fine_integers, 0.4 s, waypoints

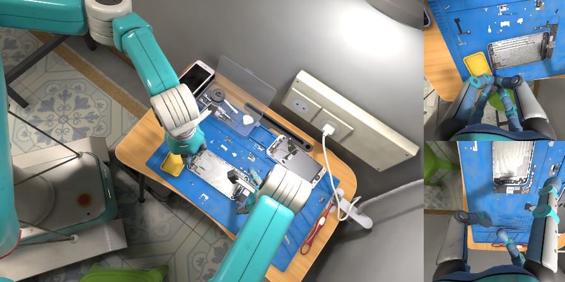R 640 -271 81, 0 0 -100, 99 -14 0, 16, tips 0 -15 111, 93 0 111, 0 14 111, -95 0 110. L 523 -94 93, 7 -7 -100, 95 -31 9, 3, tips 0 8 122, 8 0 123, 0 -8 123, -9 0 123. Base. Camera 474 -329 785, 15 33 -93, 95 -30 5
64041,-27142,8095,-23713,-20544,-10,1562,0,-1455,11127,9299,0,11138,0,1446,11079,-9513,0,10959,52313,-9356,9312,24660,17853,321,322,0,836,12241,840,0,12293,0,-825,12303,-934,0,12338,0,0,0

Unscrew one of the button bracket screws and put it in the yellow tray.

64038,-27132,8035,-23709,-20547,1,1579,0,-1456,11123,9613,0,10768,0,1473,11097,-9649,0,10827,52609,-9509,9271,13381,27275,-450,0,0,-98,11713,-793,200,11306,100,745,11319,803,200,11258,1,-1,4
